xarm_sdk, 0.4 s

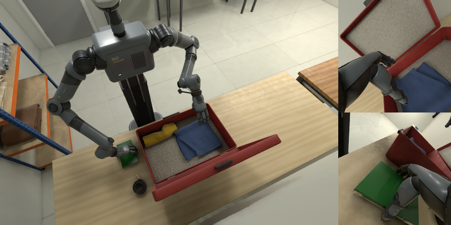R 383 -236 15, 0 0 -100, 3 100 0, 96, tips 17 -18 119, 30 112 119, 6 114 120, -19 114 117. L 451 270 263, 17 -1 -98, -98 7 -17, 96, tips 17 13 122, 29 -105 124, 6 -107 124, -18 -107 121. Base. Camera 883 -82 1172, -50 19 -85, 41 91 -4
right.set_servo_cartesian([382.8, -236.2, 14.6, -180.0, 0.2, 178.2])
right.set_gripper_position(850)
right.move_thumb(16.7, -18.5, 118.8)
right.move_index(29.7, 111.6, 119.2)
right.move_middle(5.6, 114.3, 119.5)
right.move_ring(-18.7, 114.0, 116.7)
left.set_servo_cartesian([451.5, 269.7, 262.8, -170.1, 0.0, -94.3])
left.set_gripper_position(850)
left.move_thumb(17.3, 12.5, 122.0)
left.move_index(28.9, -104.6, 124.0)
left.move_middle(5.6, -106.8, 124.3)
left.move_ring(-18.0, -107.2, 121.0)
base.move(0.0, 0.0, 0.0)

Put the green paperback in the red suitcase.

right.set_servo_cartesian([382.8, -235.3, 14.7, -180.0, 0.3, 178.2])
right.set_gripper_position(823)
right.move_thumb(17.2, 13.7, 124.3)
right.move_index(28.6, 91.5, 125.8)
right.move_middle(5.6, 103.5, 122.9)
right.move_ring(-18.5, 105.1, 120.1)
left.set_servo_cartesian([451.7, 270.0, 262.7, -170.1, 0.0, -94.3])
left.move_thumb(17.4, 12.7, 122.2)
left.move_index(29.0, -106.3, 123.8)
left.move_middle(5.6, -106.3, 124.3)
left.move_ring(-17.9, -106.4, 121.1)
